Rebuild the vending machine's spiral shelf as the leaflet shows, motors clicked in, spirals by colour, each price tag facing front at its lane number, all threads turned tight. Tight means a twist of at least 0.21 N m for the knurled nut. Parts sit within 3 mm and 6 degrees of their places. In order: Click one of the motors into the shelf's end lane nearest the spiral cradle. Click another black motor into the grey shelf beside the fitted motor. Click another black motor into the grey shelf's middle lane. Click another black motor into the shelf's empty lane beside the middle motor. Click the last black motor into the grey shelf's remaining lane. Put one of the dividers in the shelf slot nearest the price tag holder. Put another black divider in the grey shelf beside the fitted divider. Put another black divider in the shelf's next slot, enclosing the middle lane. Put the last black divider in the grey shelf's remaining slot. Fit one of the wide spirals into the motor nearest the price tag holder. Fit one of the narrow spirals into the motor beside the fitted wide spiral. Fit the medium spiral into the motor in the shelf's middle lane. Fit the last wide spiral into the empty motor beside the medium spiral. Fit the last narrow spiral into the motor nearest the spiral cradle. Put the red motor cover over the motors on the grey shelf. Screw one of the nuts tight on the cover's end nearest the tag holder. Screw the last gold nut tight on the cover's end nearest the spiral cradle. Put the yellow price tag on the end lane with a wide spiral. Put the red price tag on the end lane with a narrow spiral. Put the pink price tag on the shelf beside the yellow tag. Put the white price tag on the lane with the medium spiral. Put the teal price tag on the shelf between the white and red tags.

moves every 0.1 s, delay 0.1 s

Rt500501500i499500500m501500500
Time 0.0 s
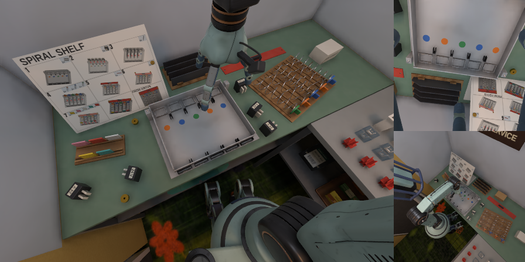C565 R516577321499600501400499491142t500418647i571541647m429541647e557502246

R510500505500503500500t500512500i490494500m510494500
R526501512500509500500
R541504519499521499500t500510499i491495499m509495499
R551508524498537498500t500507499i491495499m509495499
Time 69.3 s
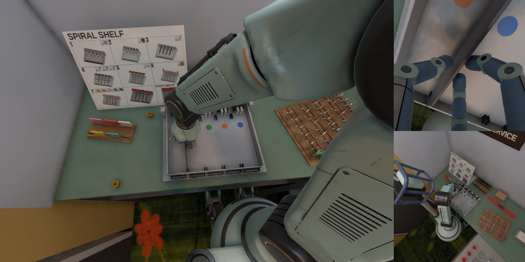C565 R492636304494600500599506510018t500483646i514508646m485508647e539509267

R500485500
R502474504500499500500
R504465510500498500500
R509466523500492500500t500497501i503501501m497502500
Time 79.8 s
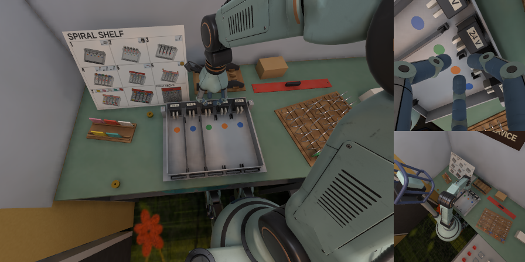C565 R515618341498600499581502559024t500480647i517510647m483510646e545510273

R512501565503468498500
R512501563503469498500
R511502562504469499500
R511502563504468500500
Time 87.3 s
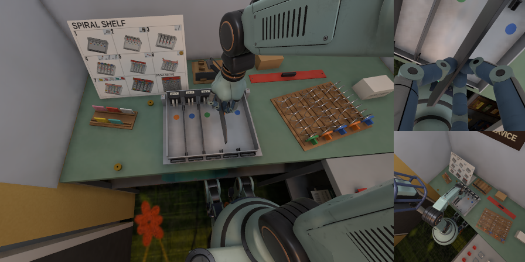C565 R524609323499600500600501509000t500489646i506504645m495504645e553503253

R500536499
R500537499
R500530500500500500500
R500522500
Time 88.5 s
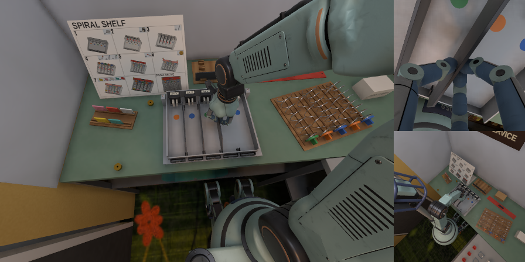C565 R524631323499600505600501509000t500489646i506504645m495504645e549506264

R500505498498500500500
R500508500496500500500
R500511502497500500500
R500512501
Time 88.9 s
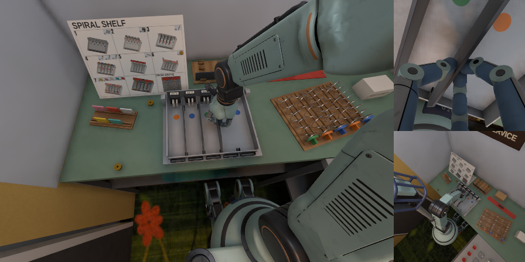C565 R524634323499600501600501509000t500489646i506504645m495504645e548507267

R500508500
hold
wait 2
Rt500508496i491495494m510494494
Rt500501500i499500500m501500500
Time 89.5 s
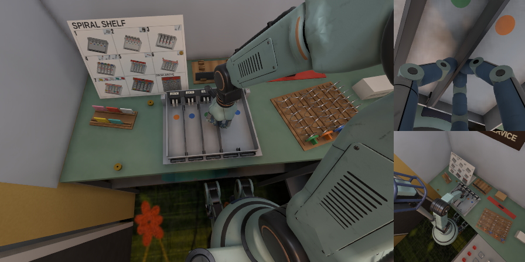C565 R524636323499600501600501509000t500489646i506504645m495504645e547509270

Rt500498500i502501500m498501500
Rt500496500i503502500m496502500
Rt500496499i503501499
hold
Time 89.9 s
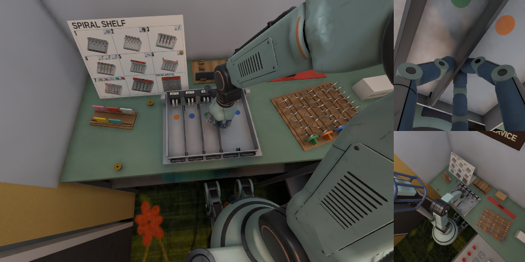C565 R524636323499600501600501509006t500486646i508505645m493505646e547509270

Rt500499500i504502500m495502500
Ri504502502
Rt500500501m495502501
Ri502501501
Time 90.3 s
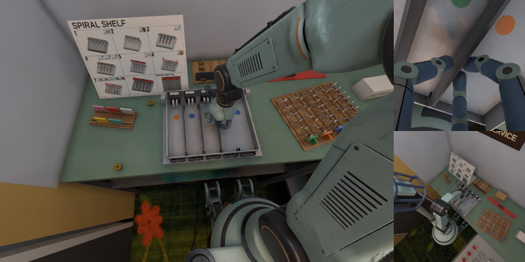C565 R524636323499600501600501509014t500483646i513507646m488507645e547509270

hold
Ri501501500
hold
R500495500
R500485500
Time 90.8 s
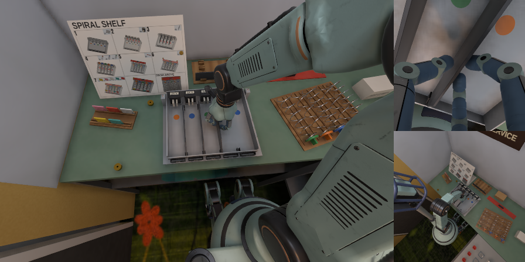C565 R524636323499600501600501509017t500483647i514508646m486508646e547508269

R500474504499498500500
R501466509499496500500
R501467524500487500500t500497500i503501500m497502500
R502475543500473501500
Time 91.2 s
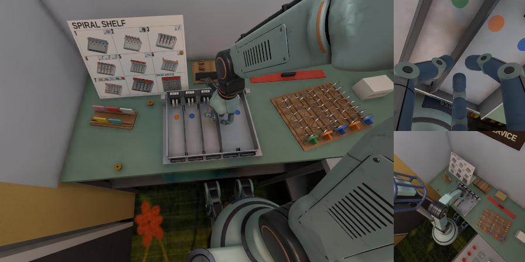C565 R524626325499600501599501512017t500483647i514509646m486508646e549506264

R503486556499463501500
R503494562499459501500t500499500i501501500
R503498563499457501500
R504500562499457501500
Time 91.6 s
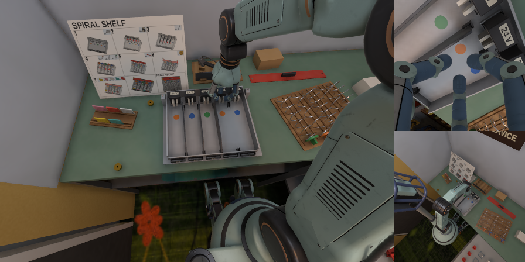C565 R525618347498600499581503558023t500480647i517510646m483510646e547511276

R504501562500456501500
R503502562500456501500
R502506560500460500500
R503512557500465500500
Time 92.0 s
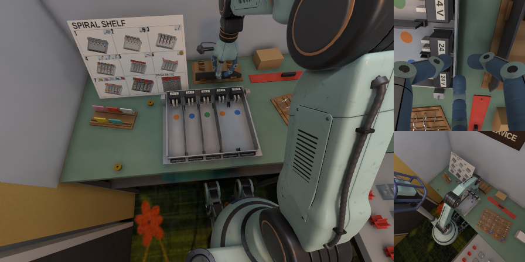C565 R527618374498600495529505595024t500480647i517510646m483510646e544526297

R502517543501475500500
R501522524501487500500
R500518509501495500500
R500509503
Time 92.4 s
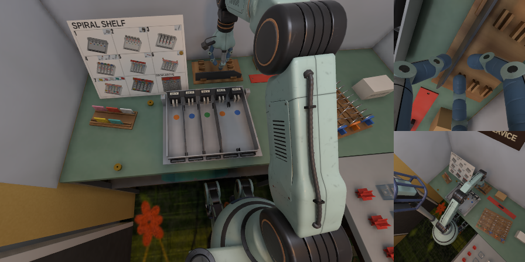C565 R528625392500600494492506600024t500480647i517510646m483510646e543544312

hold
hold
hold
R501509499501501500500
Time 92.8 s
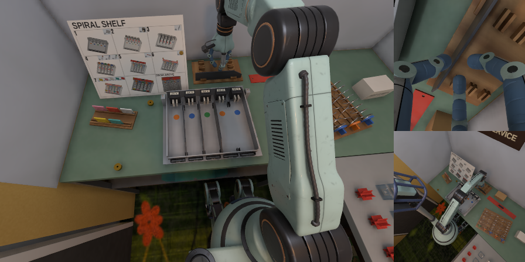C565 R528627393500600495491505599024t500480647i517510646m483510646e543545313

R502518499502501500500
R501520499502501500500
R500517500
R500510500
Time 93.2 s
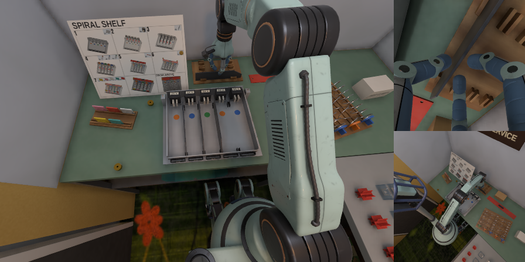C565 R528633392500600497492503600024t500480647i517510646m483510646e543545313

hold
hold
Rt500505500i496498500m504498500
hold
